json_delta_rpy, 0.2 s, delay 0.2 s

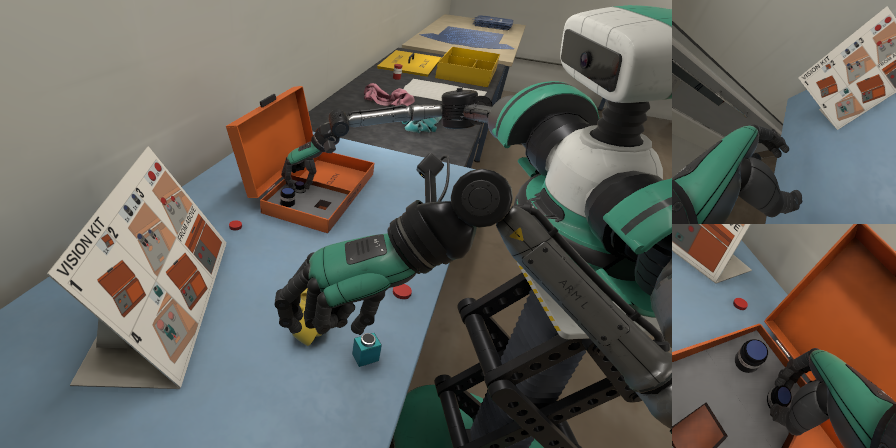R 546 -491 897, 0 0 -100, 100 -8 0, 24, tips 14 25 124, 24 62 126, 6 65 125, -10 43 56, -22 41 51. L 500 298 1178, 14 0 -99, -99 0 -14, 56, tips 15 -11 124, 24 -82 125, 6 -83 125, -10 -40 66, -21 -39 60. Base. Camera 530 645 1555, -7 -82 -57, -100 5 6

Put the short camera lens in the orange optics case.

{"right": {"grip": 0.28, "thumb": {"thumb_x": -0.1, "thumb_y": -2.3, "thumb_z": 0.0}, "index": {"index_x": -0.1, "index_y": 2.5, "index_z": -0.8}, "middle": {"middle_x": 0.0, "middle_y": 3.3, "middle_z": 0.1}}}
